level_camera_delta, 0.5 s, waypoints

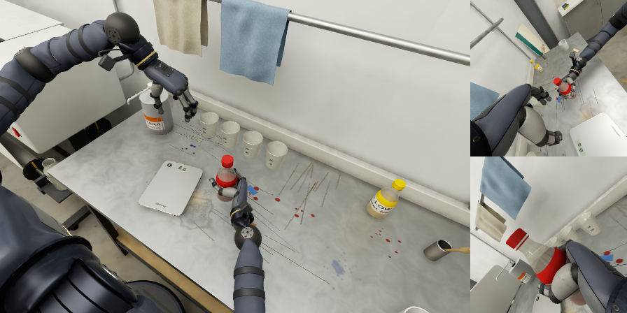R -25 622 492, -78 4 63, 63 -1 78, 26, tips 16 19 122, 20 65 123, 4 54 123, -12 61 120, -27 75 109. L -147 423 548, 0 100 0, -96 0 27, 66, tips 15 -6 124, 24 -87 125, 6 -87 125, -10 -40 66, -21 -39 59. Camera 781, 3 73 68, 100 -4 0

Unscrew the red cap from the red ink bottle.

R369500565501458500485t502541486i500482495m500490495r500497499l501496500 L475549522499560500501t500500500i500500500m500499500r500500500l501500501
